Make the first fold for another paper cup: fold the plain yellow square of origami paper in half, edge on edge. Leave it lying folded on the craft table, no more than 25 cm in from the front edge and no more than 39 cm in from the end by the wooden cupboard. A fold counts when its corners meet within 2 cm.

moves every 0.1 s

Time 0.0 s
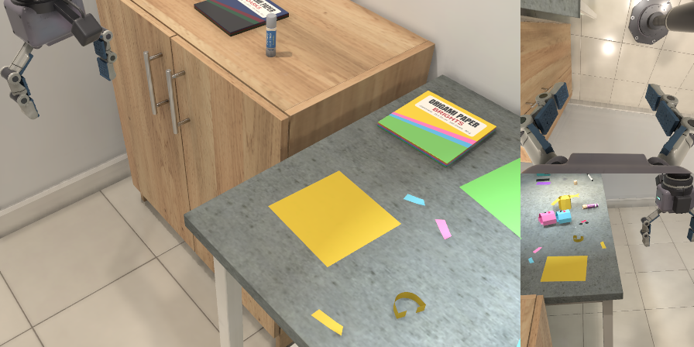C543 R435614410503600500430502429106

hold
R506502500500502500500
R516504500500505500500
R530508500500510500500
R541511500500513500500
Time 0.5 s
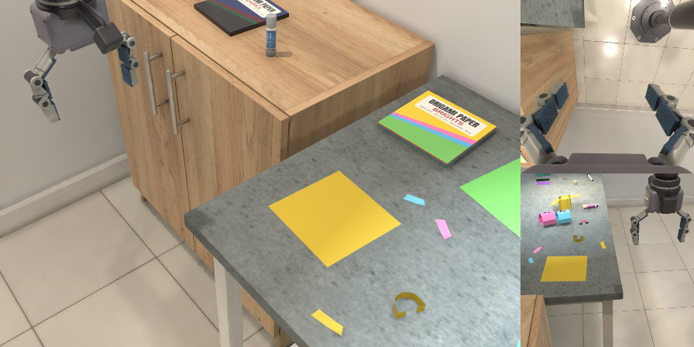C543 R445617410503600499422502437106

R547513501500515500500
R548514501500516500500
R548514500500517500500
R547514500501517500500
R547515500501518499500
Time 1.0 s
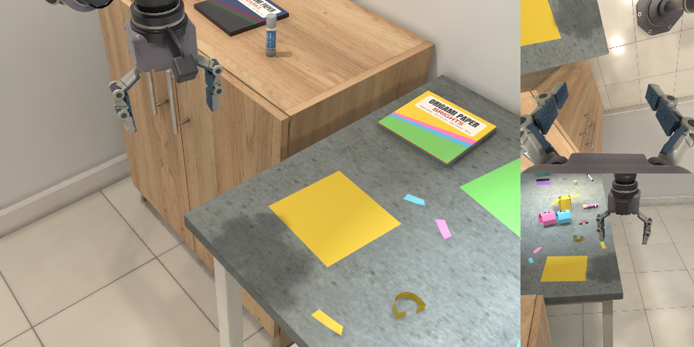C543 R471624411502600499407501464106

R547516500500518499500
R547517500500519500500
R547517500500519500500
R547518500500520500500
R545519500500521499500
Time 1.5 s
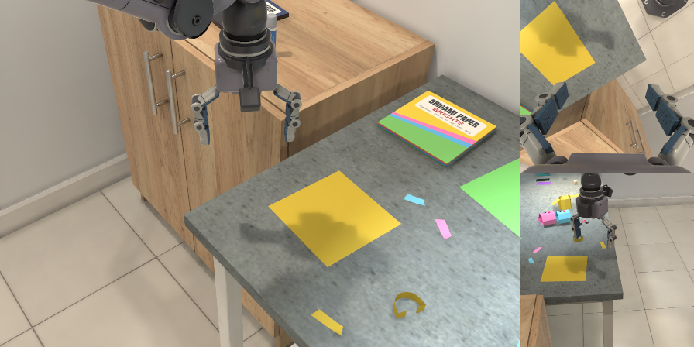C543 R496634410501600499400501500106

R545520500500522499500
R545521501501523500500
R543523501501524500500
R541525500500526500500
R537526500500526500500
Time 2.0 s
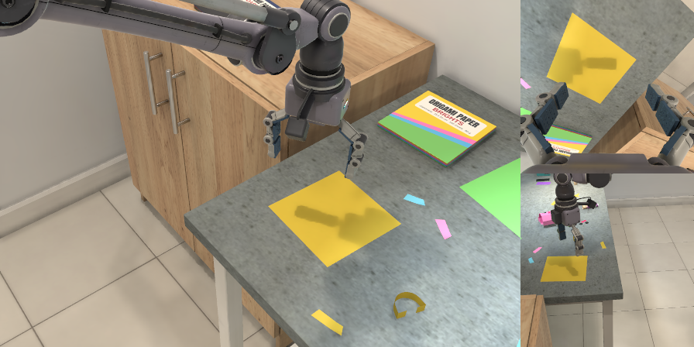C543 R519646410500600499410500545106

R532527500501526500500
R525527500501527499500
R519527500500527499500
R512524501500522500500
R505517500501516500500
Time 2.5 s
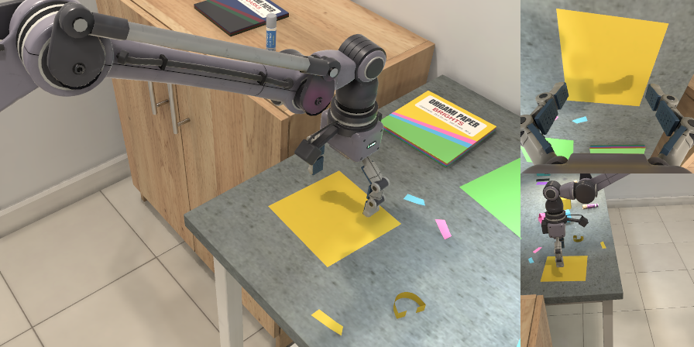C543 R530660411500600500439500579106

R501509500501509500500
R500504500500503500500
hold
hold
hold
R500501500
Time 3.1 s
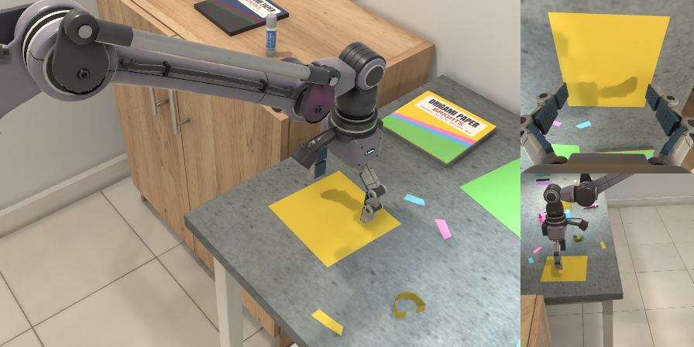C543 R530661411500600500443500583106

R499503500
R498505499
R498505499
R498505499
R498505500
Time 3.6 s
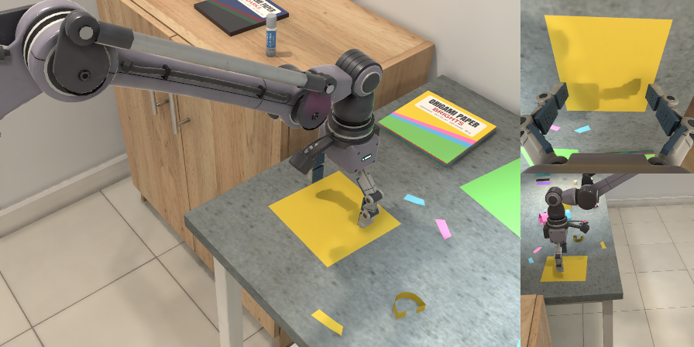C543 R529664410500600500443500582106

R498505500
R498505500
R498506499
R497506499
R498505499
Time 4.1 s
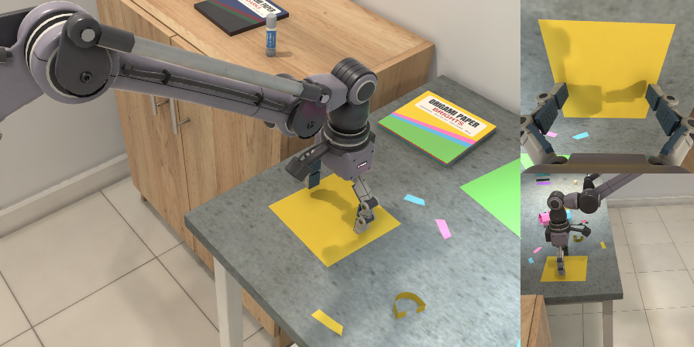C543 R528667410500600500443500582106

R498505500
R498505500
R498505500
R499506499
R500506500
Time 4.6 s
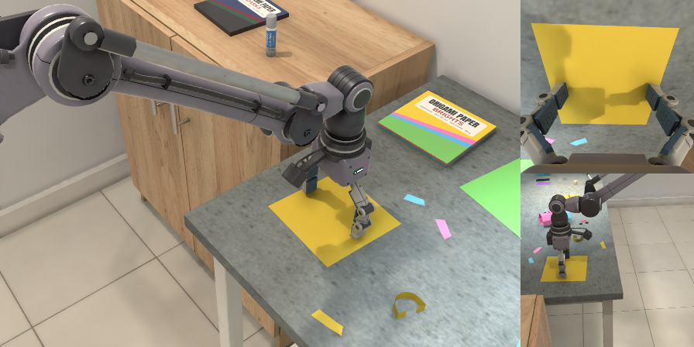C543 R527670410500600500443500582106

R501506500
R500506500
R500500501
hold
R500500500
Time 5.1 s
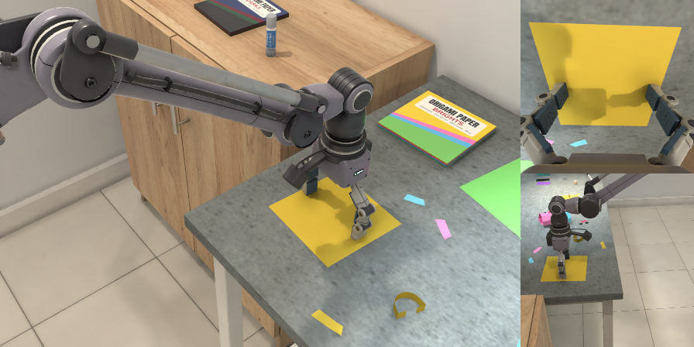C543 R527670410500600500443500582106

hold
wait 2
R500502500
R500503500500500500494
R500502500
R499500500501500500490
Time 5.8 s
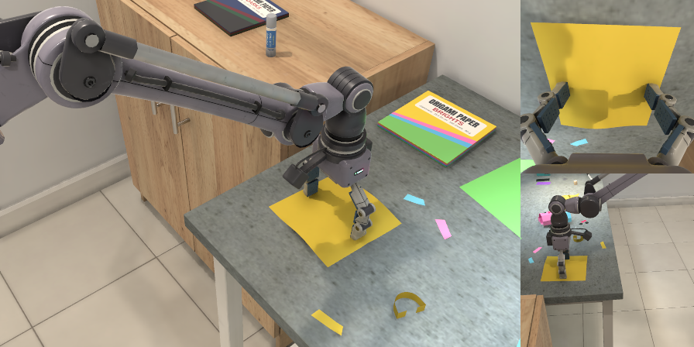C543 R527670410500600499443501582102

R499501501501500500490
R499501501500500501490
R500501501500500501490
R500501500501500500490
R500501500501500500490
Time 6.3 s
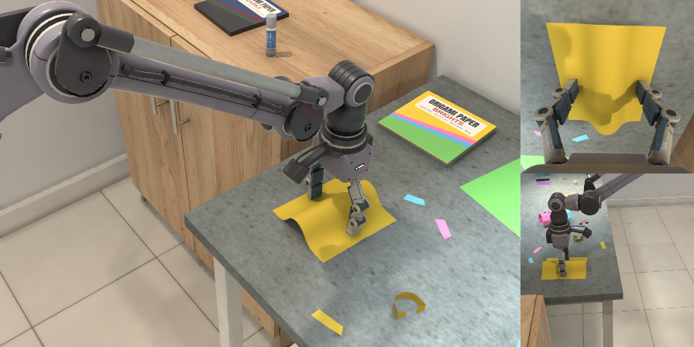C543 R527668410500600500443501582080

R499501501501500501490
R499500501500500501490
R499501501500500500490
hold
R500502500501500500497
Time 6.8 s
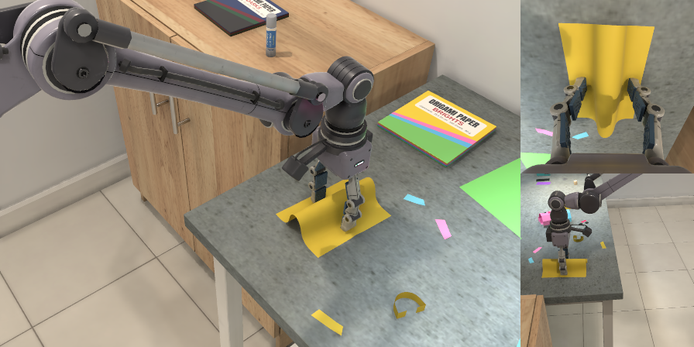C543 R527666410500600499443501582061

hold
hold
R500501500500500501490
R500499500500500501490
R500499501501500500490
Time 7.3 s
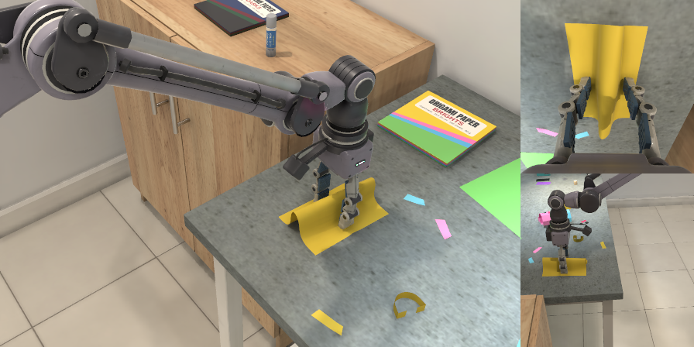C543 R527666410500600499443500582048

R500498501501500500490
R500498500500500500490
R500498499500500500490
R500498500500500500490
R500498500500500500490
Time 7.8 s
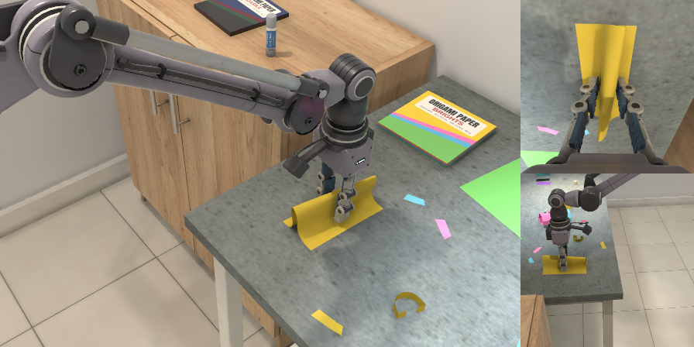C543 R527665410500600500443500582018

R500498500500500500496
R500498500500500500491
R500497500
R500496500
R500494500
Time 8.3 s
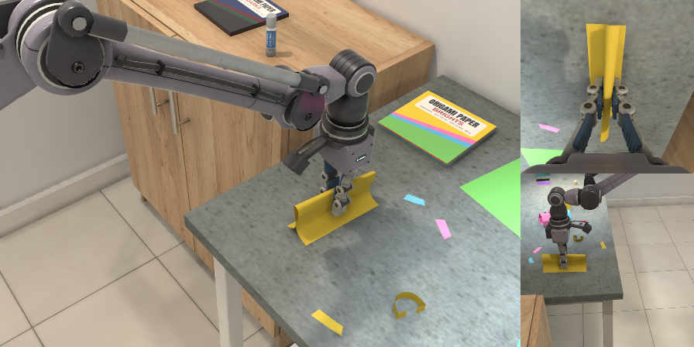C543 R527663410500600500443500582008

R500492500
R500488500
R500486500
R500491500
R500497500
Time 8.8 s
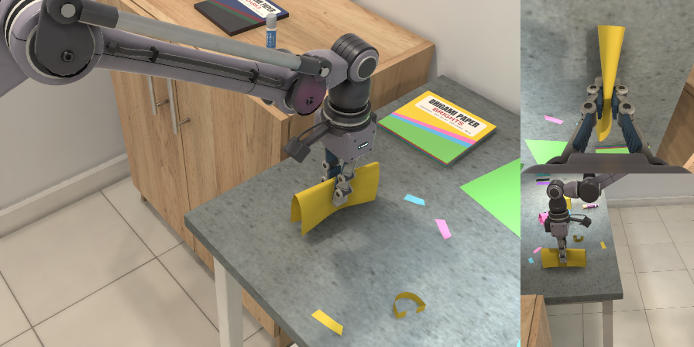C543 R527658410500600500443500582008

hold
hold
R497499499497497496500
R493497497493493492500
R488495495490489487500
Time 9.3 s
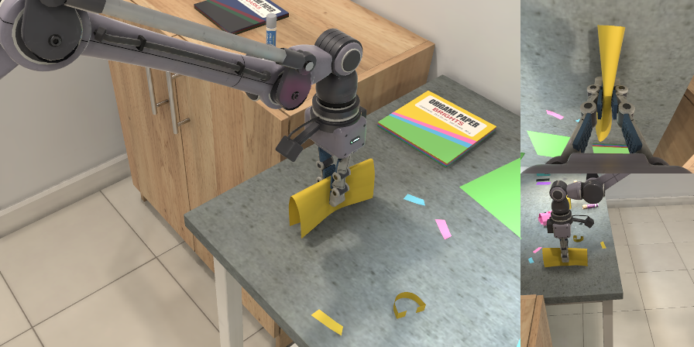C543 R525657409508599494438510578008

R486495493487487483500
R484497493486486482500
R485498494486486482500
R484499494485485482500
R484501493485485482500
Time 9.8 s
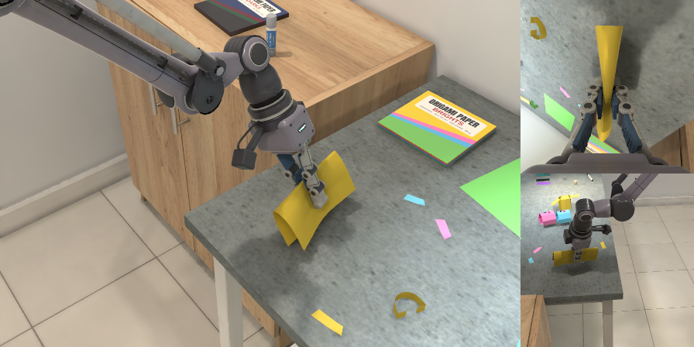C543 R517655405545586476431550552008

R485503493486486482500
R485504494486486483500
R487504495488488485500
R489505497491491488500
R487510500494495492500
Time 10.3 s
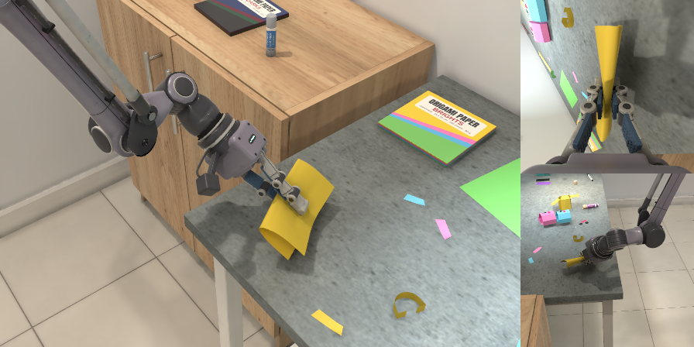C543 R509658403572564473440577523008

R485515504497499495500
R486515505
R488512505
R493507503
hold
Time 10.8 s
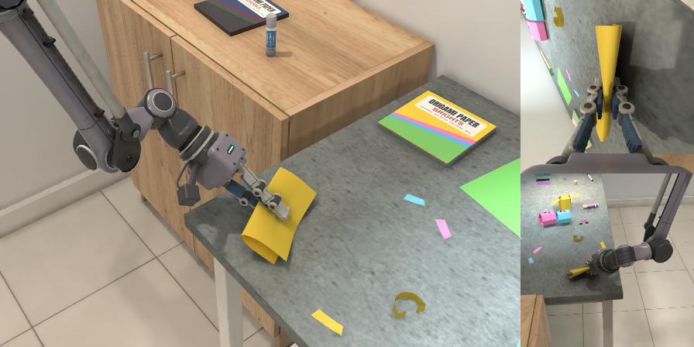C543 R504663405574562472443579522008

hold
hold
R502496499500500502521
R504492498501500504540
R505492498504500510540
R505493499506500515540
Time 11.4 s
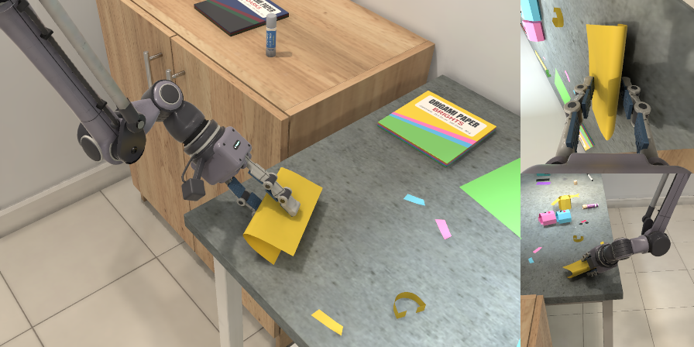C543 R505661404569568473437574524049

R500497500507500517528
R494501502507499517521
R488502505506499516500
R483502507505500514500
R477498508503500509500
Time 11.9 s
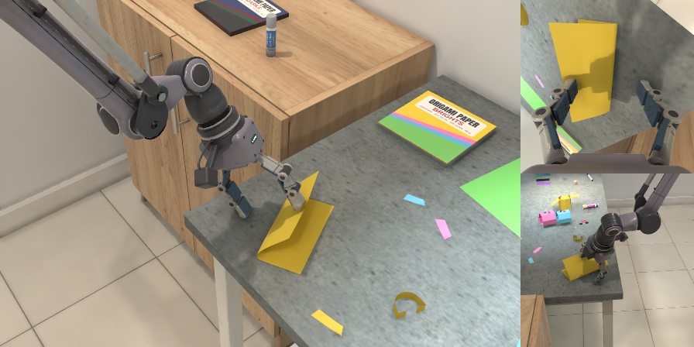C543 R501661406545588483418548531085

R476494509
R484495506
hold
hold
hold
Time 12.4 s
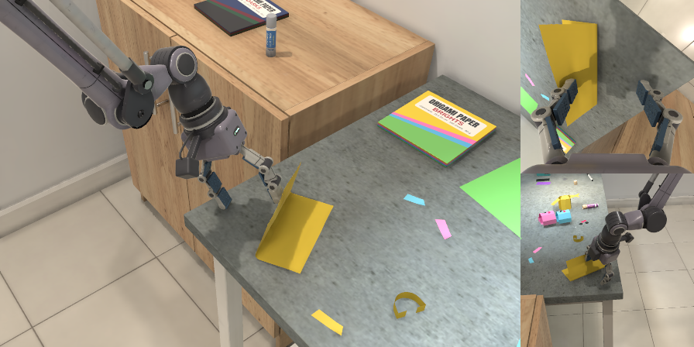C543 R494659408542589484417545531085

R499498501495492501479
R498497501488483502460
R497495500482474502460
R497494500478469502460
R498494500477467503472
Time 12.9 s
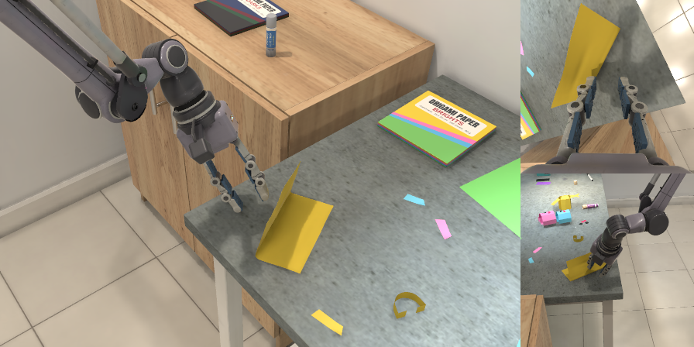C543 R493657409547585477412544482030

R500494500477467503475
R502493499476467503500
R502493499476466503500
R504494498477467503500
R505494498477468503500
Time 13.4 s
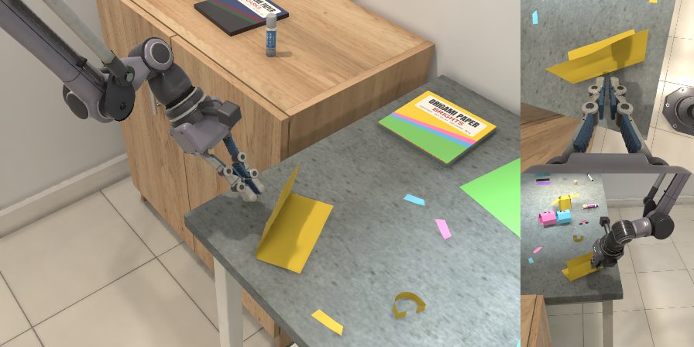C543 R494653408558577473442516420005

R504495498481474503500
R505497498487481502500
R513500495493490501500
R522503491
R525509490
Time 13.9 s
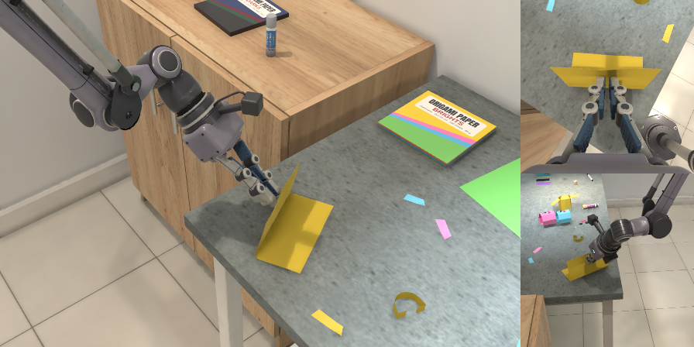C543 R502653405562574474462500407005

R522514491
R514517495
R506518497
R500517500
R498516501
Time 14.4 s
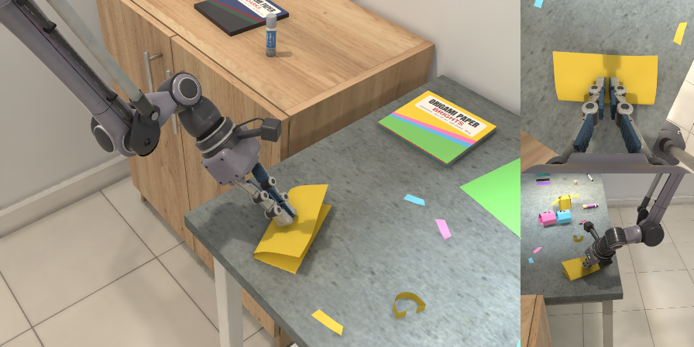C543 R506662403562574475462500407005

R497514501
R498512501
hold
hold
R499506501501500501517
R496506502
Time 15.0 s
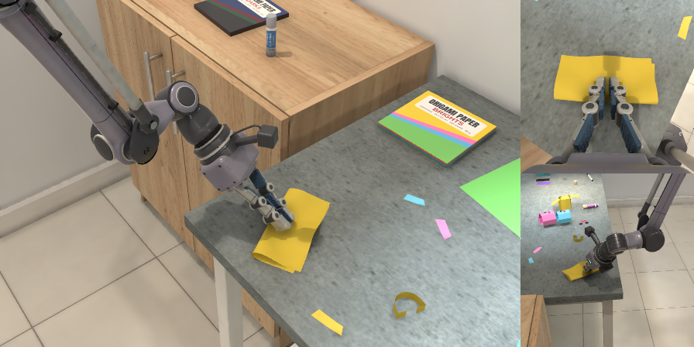C543 R506665403563573474462500407005

R494506503501501501537
R493506503
R495506502501501502540
R497507501501501502540
R499508501501500502540
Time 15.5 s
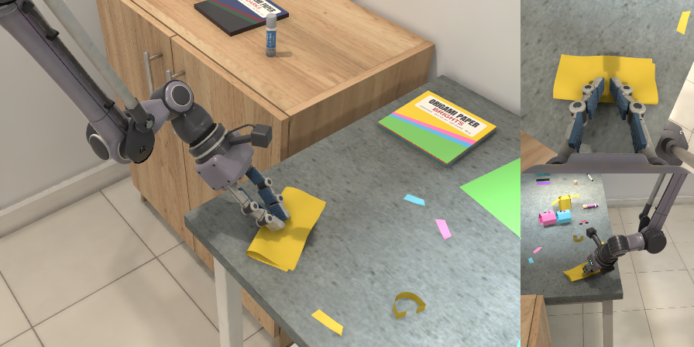C543 R504666404563573474461500408037

R501507500501500501533
R503505499500500501530
R504505498500500501500
R503504498500500501508
R503505499
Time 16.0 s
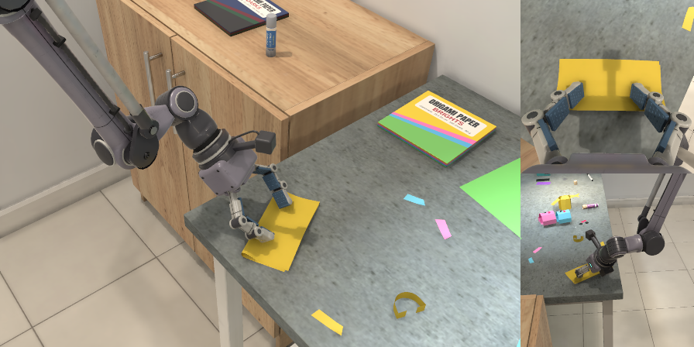C543 R505668403562574474461500408095

R503504499500500500505
R503505499
R503504499
R502502499
R502500499500501500497
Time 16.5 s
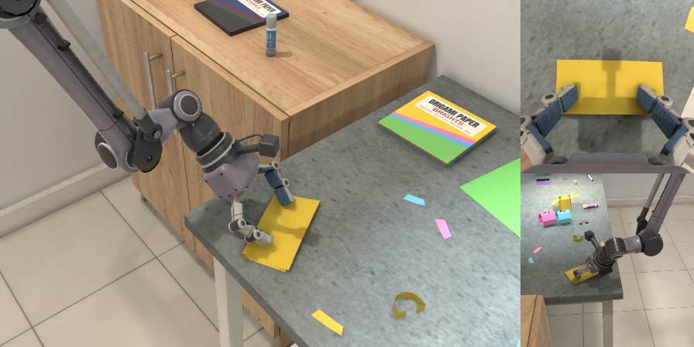C543 R506669403562574474461500408102

R501497499
R501494499500500500500
hold
R500498500
hold
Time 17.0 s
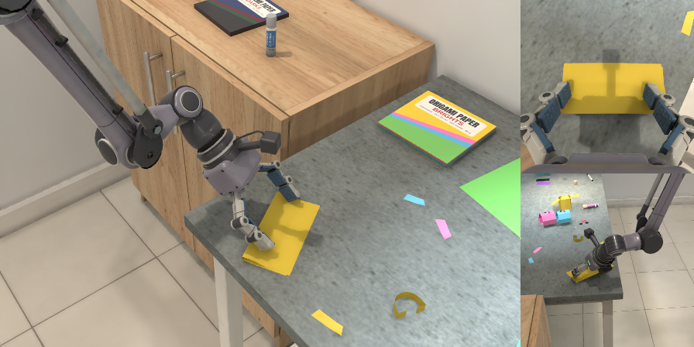C543 R506667403562574474461500408102

hold
R498489501500500500503
R495476502
R487465505
R480459509
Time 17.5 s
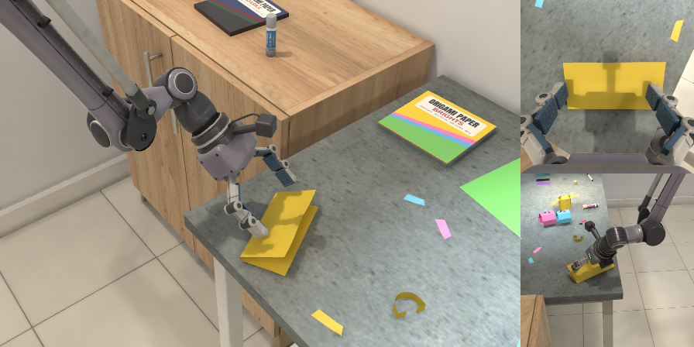C543 R504658404562574474461500408106

R479464510
R482475508
R490487504
hold
R500500500
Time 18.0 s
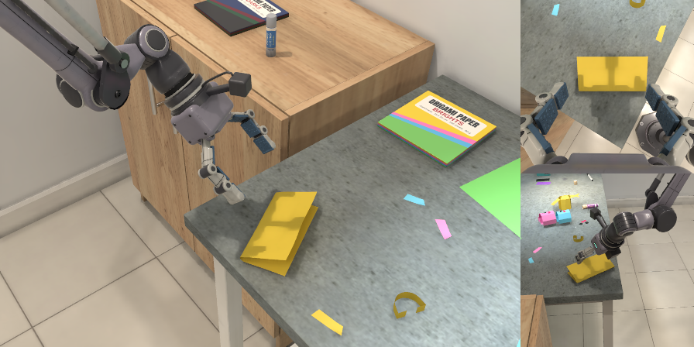C543 R496647407562574474461500408106

hold
R500500500500500500460
R497503500502500505460
R493507500505500512460
R491512498508500520460
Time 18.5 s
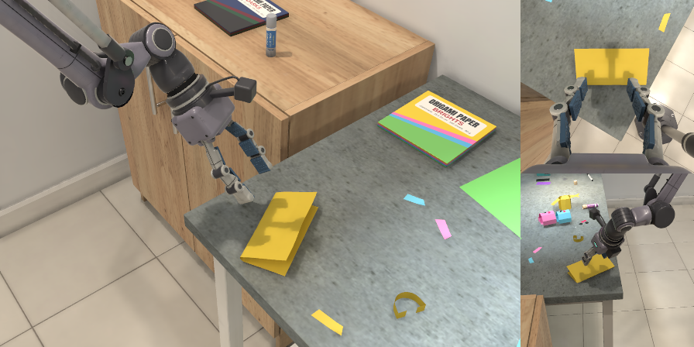C543 R494649407552582478461500408057

R490516498511499527460
R494519496513499530460
R501520495513499531481
R507518494511499525500
R510514494508499517500
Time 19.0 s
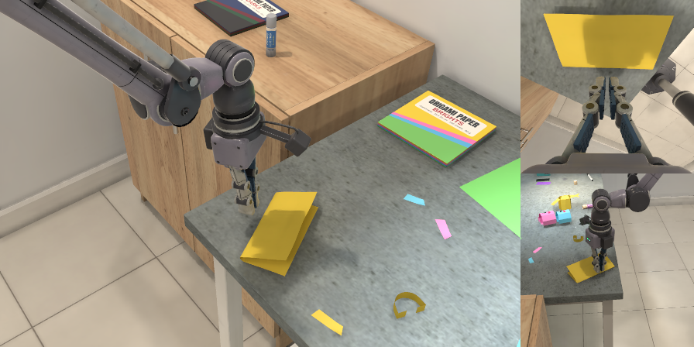C543 R494659405506600498462500407005

R511514495504499510500
R512516495
R509516496
R505514498
R502510500
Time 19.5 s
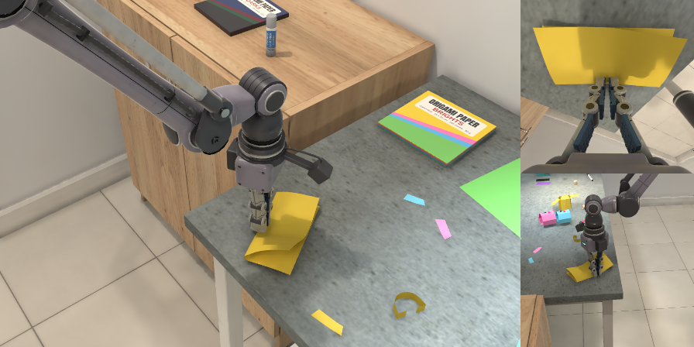C543 R498666403500600500463500407005

hold
hold
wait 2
R501504500501501500517
hold
R502503499500500500535
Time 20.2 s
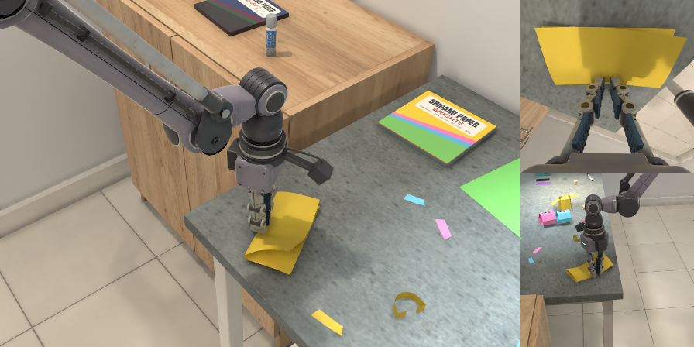C543 R498666403500600500462500407020

hold
R502503499500500499525
R501503499
R501504499500500500521
R500505500
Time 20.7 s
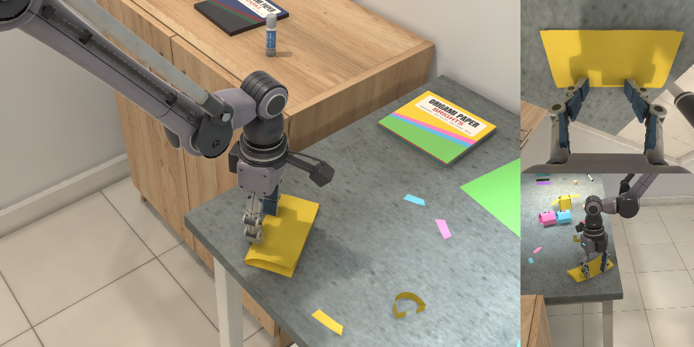C543 R499667403500600500463501407070

R500505500500500500517
R500506500
R500506500500500500511
R500506501
R500505500500500500506
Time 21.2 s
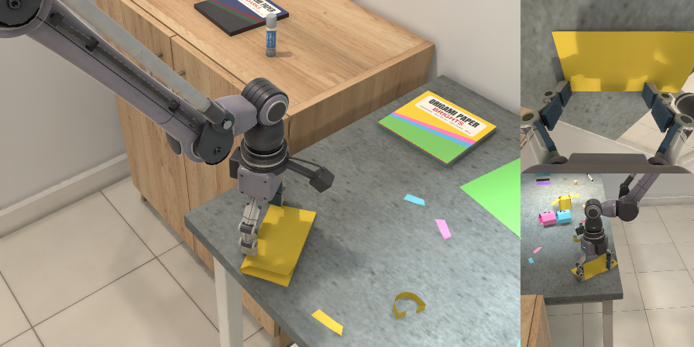C543 R499670402500600500463500407099

R500505501
R500504500
R503504502
R506503505
R509502508
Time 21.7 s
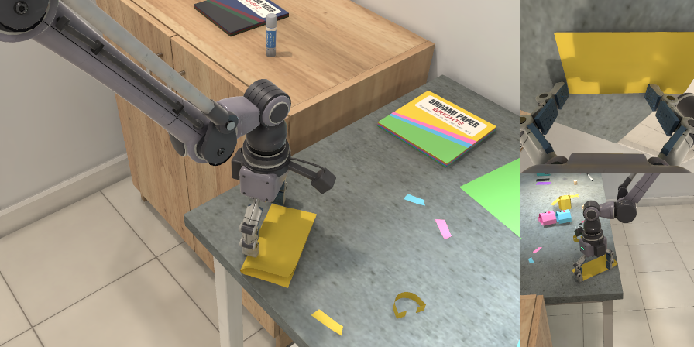C543 R500671403500600499463499407105

R510502509
R509502508
R507502506
R505501504
R502500502
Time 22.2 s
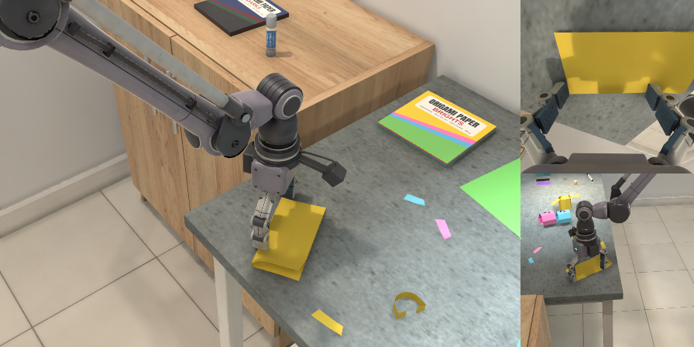C543 R504670406500600499463499407105

R501497501
R500494501
R500494500
hold
hold
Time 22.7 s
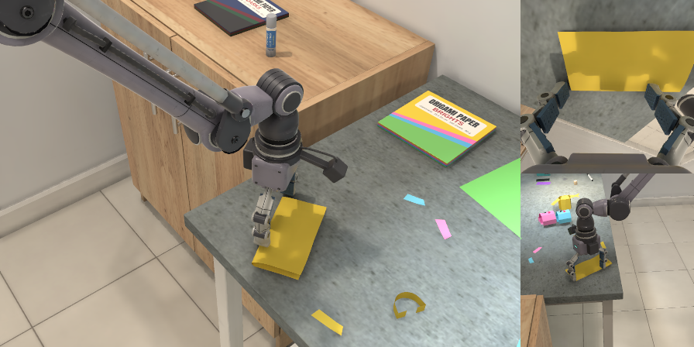C543 R504669406500600500463500407104

hold
R499490501499500498500
R497480501498500494500
R493473503495500487500
R491471504492500480500
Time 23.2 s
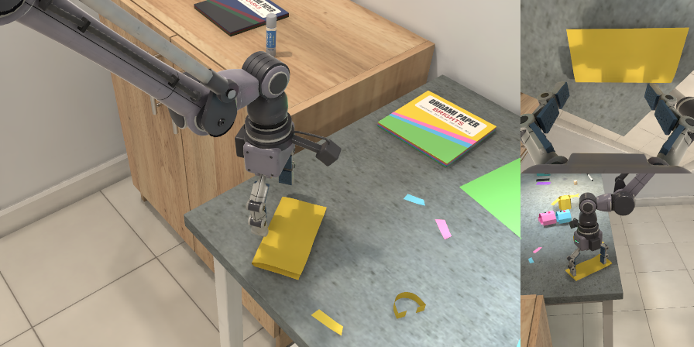C543 R503661407510599496463500407104

R489474505490500476500
R489479504490500475500
R489482505490500476500
R489483504491500477500
R491486504492500480500
